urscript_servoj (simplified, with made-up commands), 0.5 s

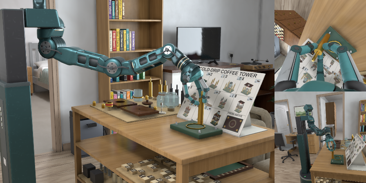R joints 52 70 44 -20 -60 -141, 505 -587 985, 27 -23 -93, -6 97 -26, 19, tips 0 -18 151, 15 8 152, -16 9 151. Torso joints 563. Base. Camera -473 -1608 1273, 53 83 -18, 84 -54 -1
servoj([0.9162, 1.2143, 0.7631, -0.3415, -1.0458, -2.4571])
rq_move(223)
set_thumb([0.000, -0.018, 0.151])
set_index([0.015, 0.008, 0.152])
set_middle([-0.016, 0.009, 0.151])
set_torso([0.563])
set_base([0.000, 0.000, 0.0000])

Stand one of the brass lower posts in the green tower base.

servoj([0.9238, 1.1351, 0.8380, -0.3285, -1.0251, -2.4501])
rq_move(248)
set_thumb([0.000, 0.002, 0.141])
set_index([-0.013, -0.005, 0.133])
set_middle([0.012, -0.006, 0.132])
